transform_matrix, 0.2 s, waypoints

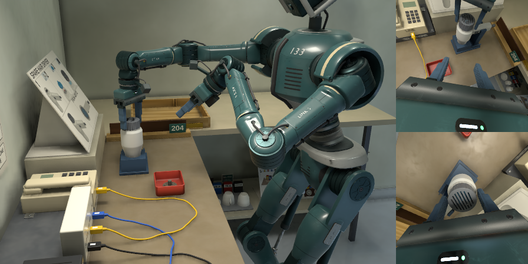R 577 -208 172, 1 0 -100, 75 67 1, 69. L 425 -82 236, 55 -46 -70, -64 -77 -1, 60. Base. Camera 784 1120 623, -30 -89 -34, -95 32 0
right matrix: -0.665 0.747 0.011 0.577 0.747 0.665 0.001 -0.208 -0.006 0.009 -1.000 0.172; gripper: 0.069
left matrix: 0.532 -0.643 0.552 0.425 -0.453 -0.766 -0.456 -0.082 0.715 -0.008 -0.699 0.236; gripper: 0.060
base: 0.000 0.000 0.000

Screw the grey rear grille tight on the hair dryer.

right matrix: -0.664 0.748 0.011 0.577 0.748 0.664 0.001 -0.208 -0.006 0.009 -1.000 0.172; gripper: 0.051
